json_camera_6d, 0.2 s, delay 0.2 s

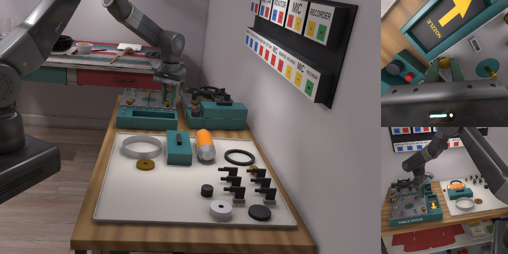R -88 -99 1374, -10 92 39, -89 -25 38, 24. Base. Camera 532, 10 -92 -39
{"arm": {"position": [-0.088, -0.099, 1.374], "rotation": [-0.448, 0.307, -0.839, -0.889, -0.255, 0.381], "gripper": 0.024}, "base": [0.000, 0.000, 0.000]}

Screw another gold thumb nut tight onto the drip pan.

{"arm": {"position": [-0.088, -0.098, 1.374], "rotation": [-0.445, 0.307, -0.841, -0.890, -0.254, 0.378], "gripper": 0.039}, "base": [0.000, 0.000, 0.000]}
